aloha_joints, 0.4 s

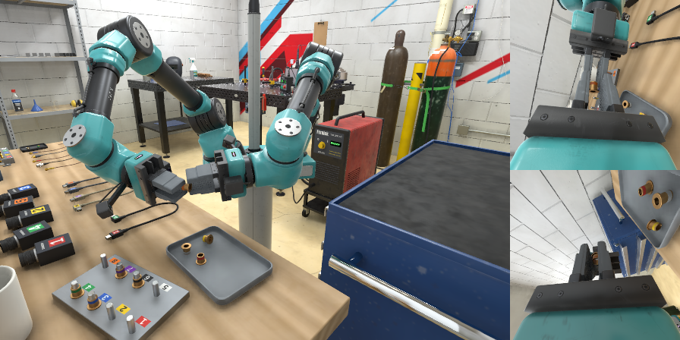R joints 18 40 85 85 57 151, 730 -286 1005, 65 75 -12, -25 7 -97, 13. L joints -22 65 60 82 55 -14, 711 -252 1013, 7 -99 -9, -25 7 -96, 19. Camera 1264 -222 1250, -92 16 -37, 17 99 0
[-0.387, 1.130, 1.054, 1.431, 0.952, -0.240, 0.20, 0.317, 0.706, 1.478, 1.491, 0.995, 2.633, 0.14]

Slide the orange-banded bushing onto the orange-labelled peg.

[-0.383, 1.129, 1.057, 1.431, 0.955, -0.243, 0.33, 0.318, 0.706, 1.475, 1.485, 0.998, 2.632, 0.00]
